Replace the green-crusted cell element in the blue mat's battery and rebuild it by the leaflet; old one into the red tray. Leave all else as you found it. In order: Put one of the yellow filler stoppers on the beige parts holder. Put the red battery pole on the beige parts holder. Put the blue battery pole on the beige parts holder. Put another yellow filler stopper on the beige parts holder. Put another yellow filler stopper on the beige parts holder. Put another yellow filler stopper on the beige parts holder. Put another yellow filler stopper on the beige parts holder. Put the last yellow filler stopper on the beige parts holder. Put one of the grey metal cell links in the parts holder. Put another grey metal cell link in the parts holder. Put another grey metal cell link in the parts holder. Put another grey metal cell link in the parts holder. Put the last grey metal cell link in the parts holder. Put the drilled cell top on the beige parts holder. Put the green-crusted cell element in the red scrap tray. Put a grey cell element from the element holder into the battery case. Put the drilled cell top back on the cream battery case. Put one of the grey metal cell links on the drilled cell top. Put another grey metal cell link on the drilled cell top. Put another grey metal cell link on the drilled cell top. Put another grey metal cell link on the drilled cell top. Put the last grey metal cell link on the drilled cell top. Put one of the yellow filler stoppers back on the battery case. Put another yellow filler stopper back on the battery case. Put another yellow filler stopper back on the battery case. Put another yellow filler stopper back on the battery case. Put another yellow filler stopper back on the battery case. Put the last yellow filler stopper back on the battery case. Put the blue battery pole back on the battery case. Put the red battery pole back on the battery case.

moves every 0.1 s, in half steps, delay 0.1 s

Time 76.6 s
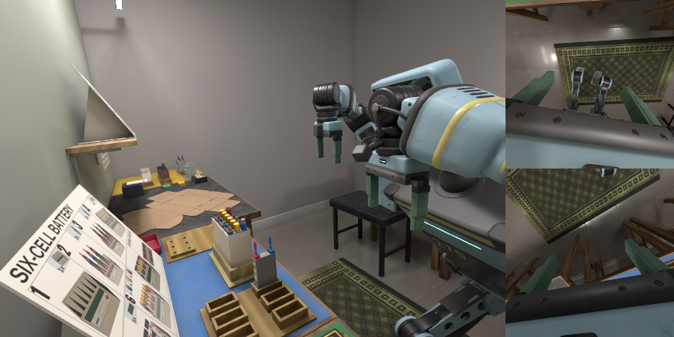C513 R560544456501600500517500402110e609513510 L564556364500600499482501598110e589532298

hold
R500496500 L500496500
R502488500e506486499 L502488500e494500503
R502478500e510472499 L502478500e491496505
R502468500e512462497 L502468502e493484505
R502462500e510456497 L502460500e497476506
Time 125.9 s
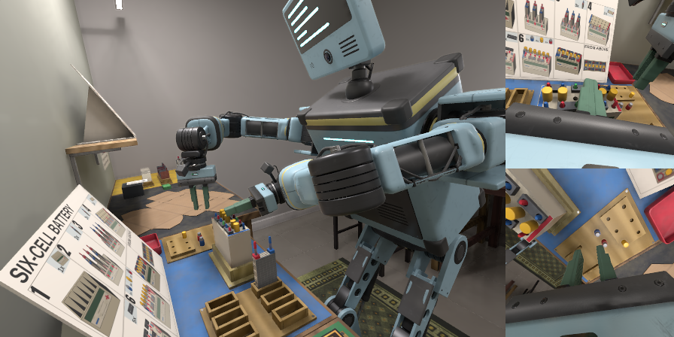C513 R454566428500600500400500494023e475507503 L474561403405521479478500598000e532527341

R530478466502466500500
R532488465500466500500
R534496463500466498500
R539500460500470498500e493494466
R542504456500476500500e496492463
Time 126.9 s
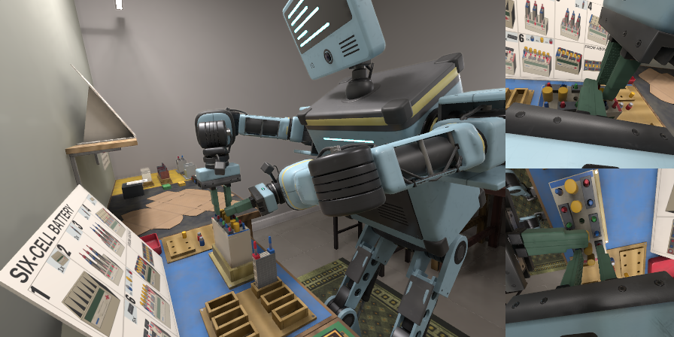C513 R473565409500600500411500454023e473504487 L474561403405521479478499598000e532527341

hold
hold
R496504499500500500477
hold
hold
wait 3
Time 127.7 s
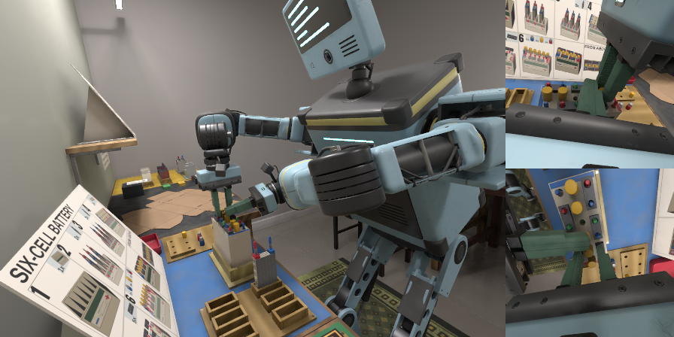C513 R473565409500600500411500454023e473505487 L474561403405521479478500598000e532527341

hold
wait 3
R496494499
R496486499
R496476499
R494466501
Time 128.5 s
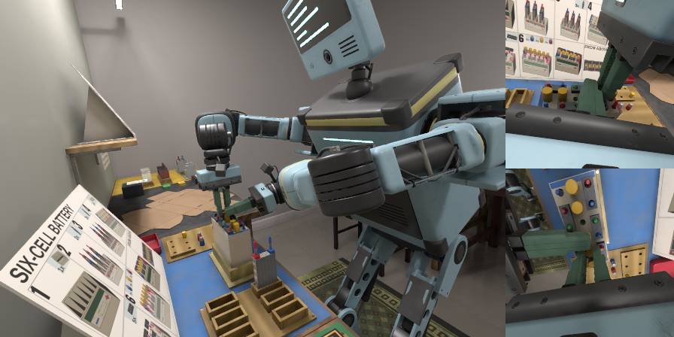C513 R473565410500600500411500454012e473505487 L474561403405521479478499598000e532527341

R485448508
R470450519
R442476535
R415492549500500498500
R404502557e504506537
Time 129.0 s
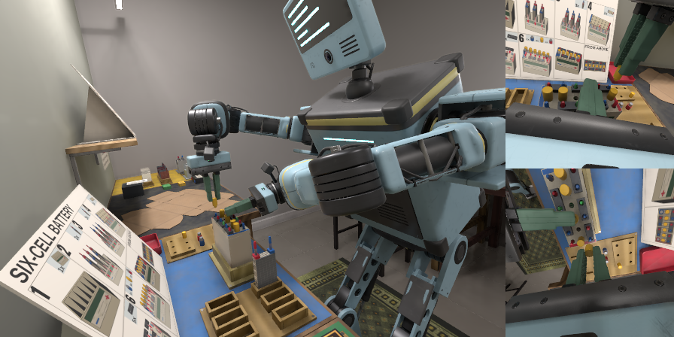C513 R464556415500600500411500454012e474502491 L474561403405521479478499598000e532527341

R406506558
R410522556
R415542551
R431570539
R451590526
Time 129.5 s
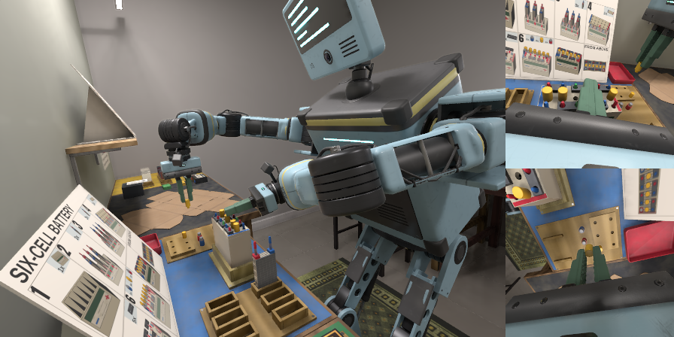C513 R439564430501600500411500454012e474508500 L474561403405521479478500598000e532527341

R471606516
R485606508e495540495
R491592503
R496572499
R498540498
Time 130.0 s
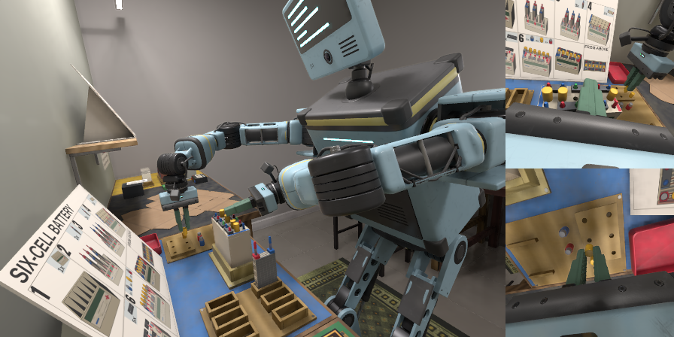C513 R435587433500600500411500454012e473517499 L474561403405521479478499598000e532527341

R498514500
hold
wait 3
R498508500
R498516500
R498518500
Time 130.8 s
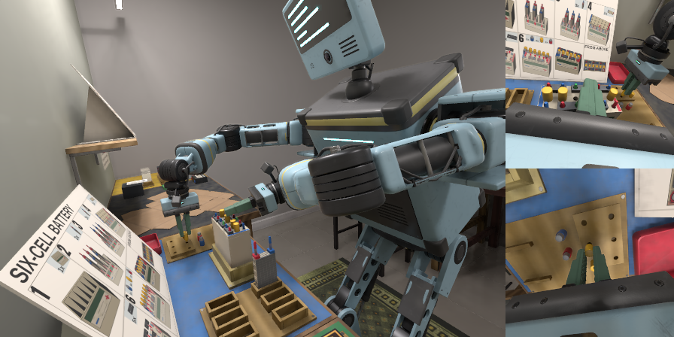C513 R435591433500600500411500454012e473520499 L474561403405521479478499598000e532527341

R498514498
hold
R498504500
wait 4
R498504500
hold
hold
R498504500500500500511
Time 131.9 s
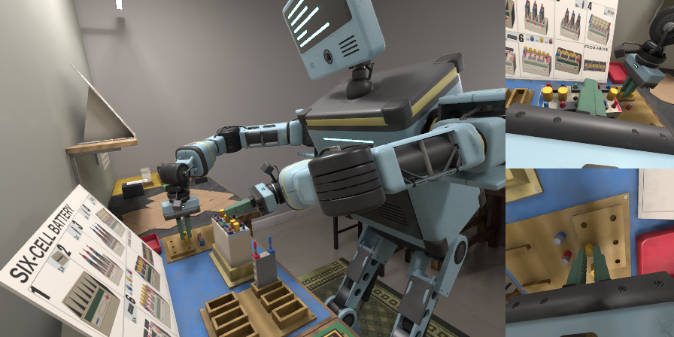C513 R435593433500600500411500454012e473521498 L474561403405521479478499598000e532527341

hold
hold
hold
R498486500
R498456500
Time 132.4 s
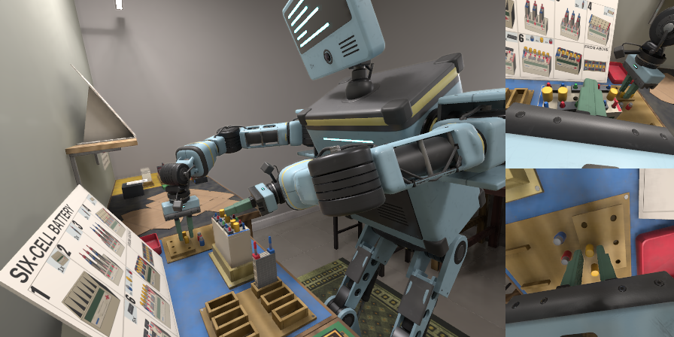C513 R436593433500600500411500454023e473521498 L474561403405521479478499598000e532527341

R501424496
R507404493
R523402485
R540410476e504454499
R558432465e503460492
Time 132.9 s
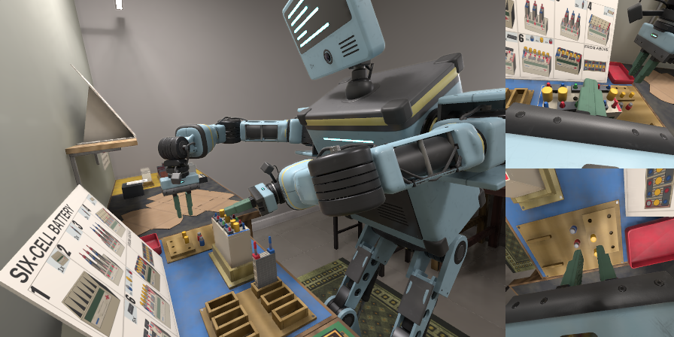C513 R439571431499600500411499454023e474512500 L474561403405521479478500598000e532527341

R576456456e502468488
R589480450
R592494448
R585504451
R572512459
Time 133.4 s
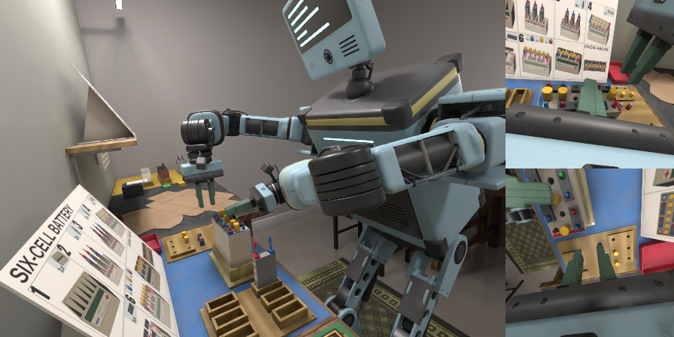C513 R464562417499600500411499454023e474505495 L474561403405521479478499598000e532527341

R547518471
R521520485
R505518495
hold
hold
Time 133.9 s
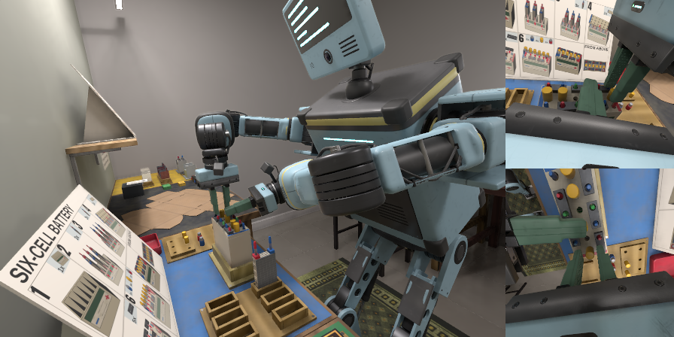C513 R471565413500600500411500454023e473506491 L474561403405521479478500598000e532527341

R496506501500500500477
hold
hold
R496506499
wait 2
R496498499
R498488500
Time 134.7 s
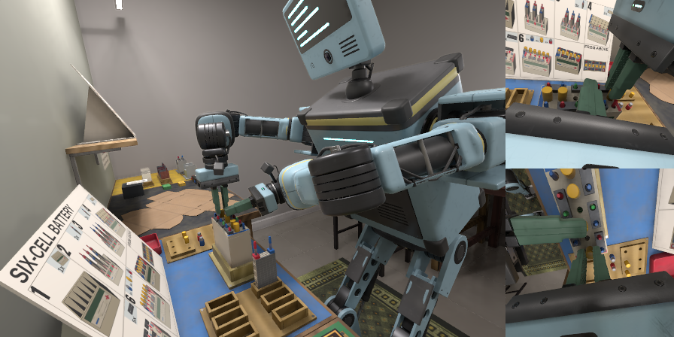C513 R471565414499600500411499454012e473506491 L474561403405521479478500598000e532527341

R498480498
R496468499
R483452503500500500500
R464450510
R432478521e504490513
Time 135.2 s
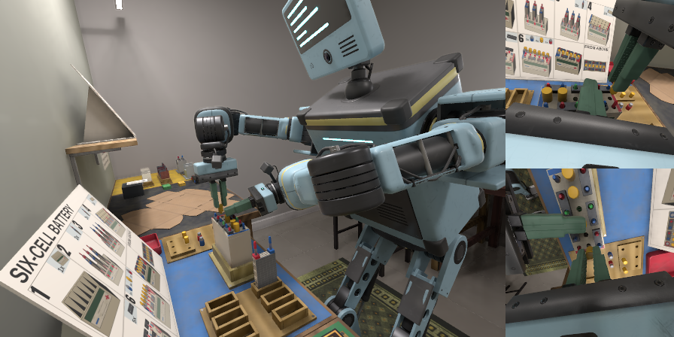C513 R470559414499600499411499454012e474503492 L474561403405521479478500598000e532527341

R404496529e502502514
R398520532e498514510
R404540529
R423568522
R447594516
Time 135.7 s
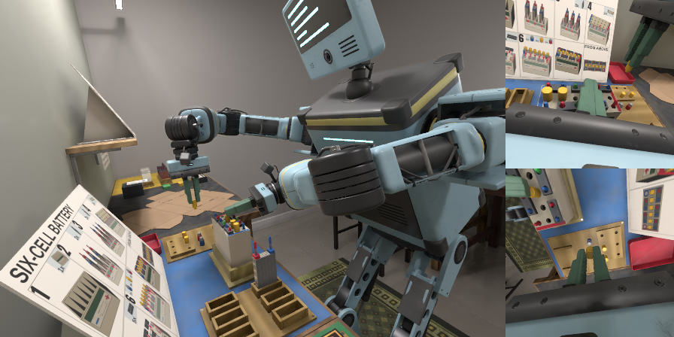C513 R448560420500600500411500454012e474505494 L474561403405521479478500598000e532527341

R468610509
R483610503
R494594501
R498572500
R498542498
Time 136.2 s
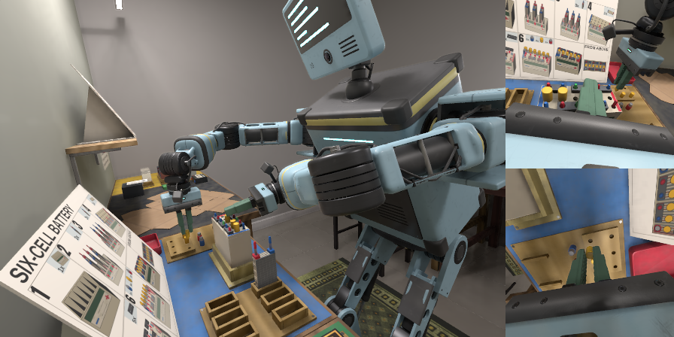C513 R440586423500600500411500454012e472518493 L474561403405521479478499598000e532527341

hold
hold
hold
hold
R498508502
R498514502e500500500
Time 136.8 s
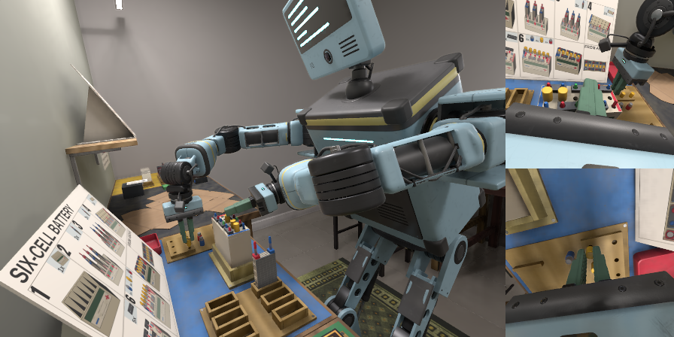C513 R440591423500600500411500454012e472520492 L474561403405521479478500598000e532527341

R498518502e499500496
R498514500
R498508500
hold
R498504500
hold
R498504500500502500511
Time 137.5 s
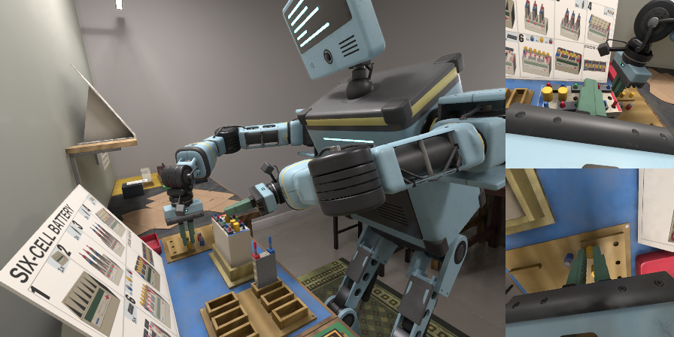C513 R440593423500600500411500454012e472520492 L474561403405521479478499598000e532527341

hold
hold
hold
R496498499
R496474499
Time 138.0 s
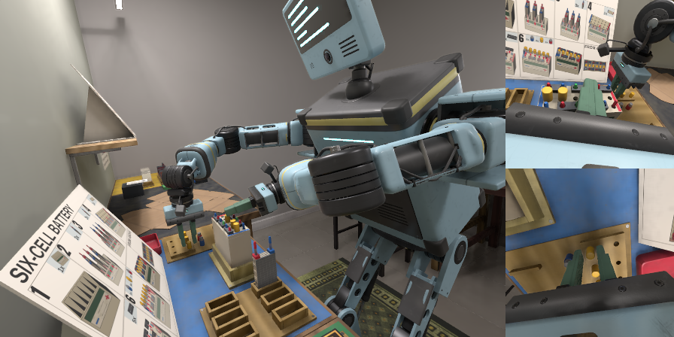C513 R440594423500600500411500455023e472521492 L474561403405521479478499598000e532527341

R498444500
R500418498
R503406496
R508402491
R517406484
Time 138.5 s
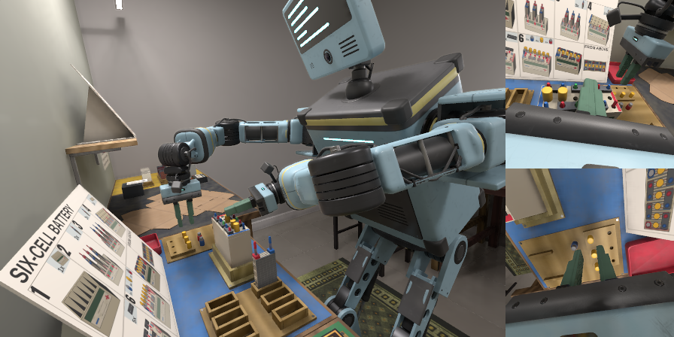C513 R441572422499600500411499455023e473511493 L474561403405521479478500598000e532527341

R531416473e504456487
R547430459e504458476
R561454447500498498500e503472468
R570476441e502480464
R575494437e501484456
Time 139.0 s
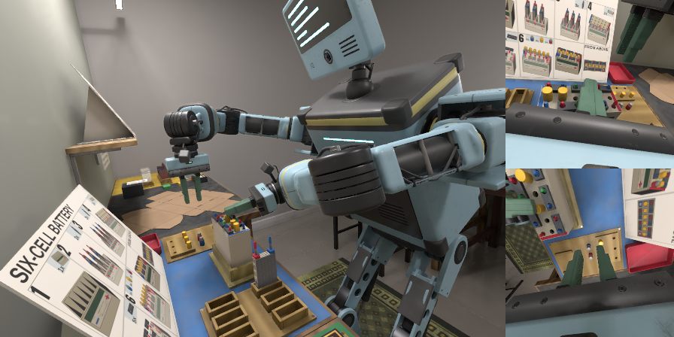C513 R453556413500600500411500454023e473503489 L474561403405521479478499598000e532527341

R575498435
R577502436
R577506438
R573510437
R566522442
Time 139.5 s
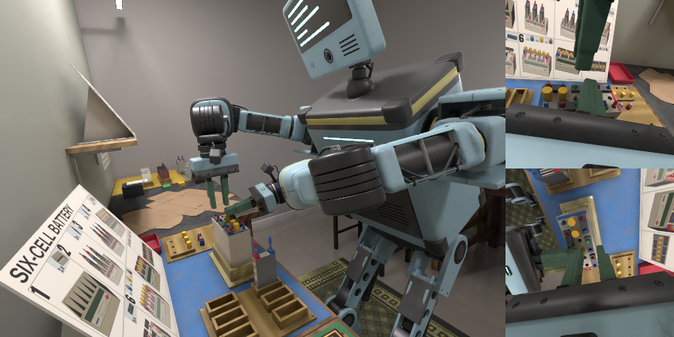C513 R475555396500600500411500454023e474500475 L474561403405521479478500598000e532527341

R543540462
R515552484500502500500
R501544496
R498528500
R496512499
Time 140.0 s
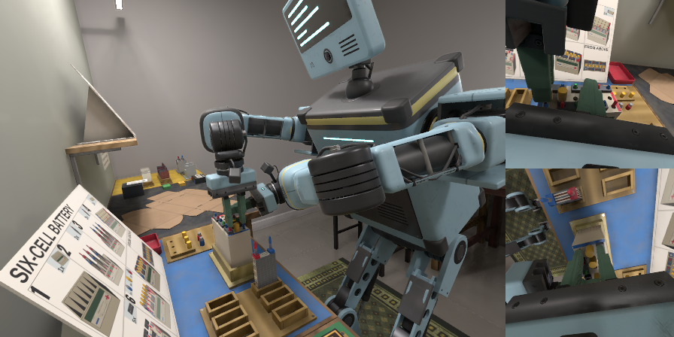C513 R484565389500600500411500455023e475504466 L474561403405521479478500598000e532527341

hold
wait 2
R496504499500500500477
hold
R496504499
hold
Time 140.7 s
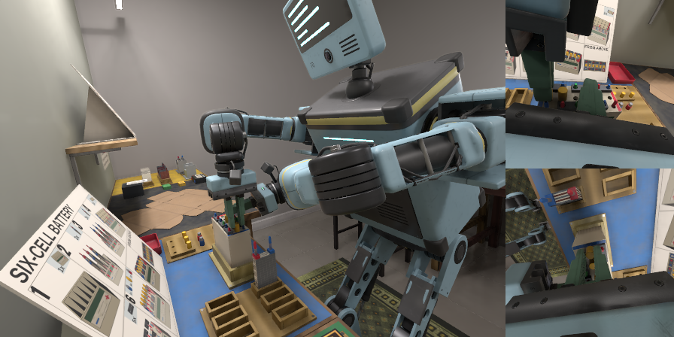C513 R484565389500600500411500455013e474504466 L474561403405521479478500598000e532527341

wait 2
R496496499
R496486499
R496478499
R496466499
R496442501e508464503 Le500508498
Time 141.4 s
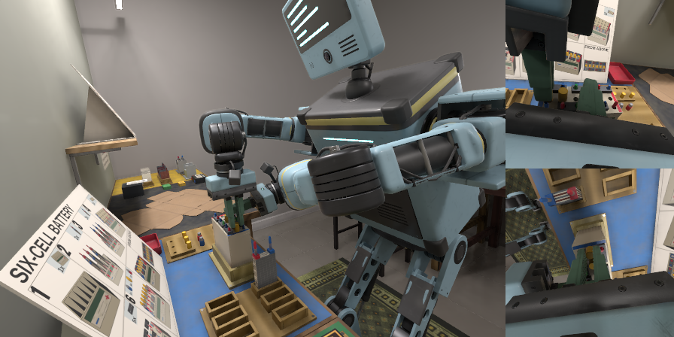C513 R483565389500600500411501455012e474504466 L474561403405521479478499598000e532527341

R491422503 L504530499
R470440523
R440456543
R420476558
R415494563500498498500
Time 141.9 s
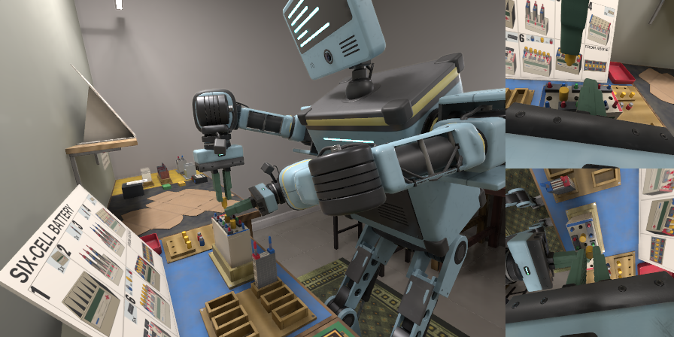C513 R475549395499600500411499455012e475497472 L474561403405521479478499598000e532527341

R412502567
R410504564e498506550
R410504564
R412502565
R410504566
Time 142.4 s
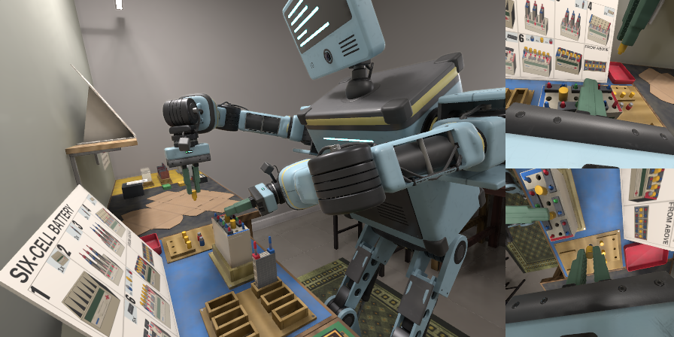C513 R451549413500600500411500454012e474499486 L474561403405521479478500598000e532526341

R410504564
R413512563
R417524559
R427550553
R438574543
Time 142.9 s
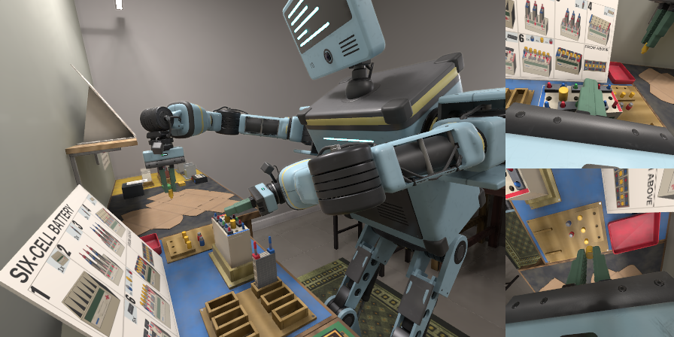C513 R428552430500600500411500454012e474504492 L474561403405521479478500598000e532526341

R457594529
R475604516e495540503
R487608506
R494606501
R498592500
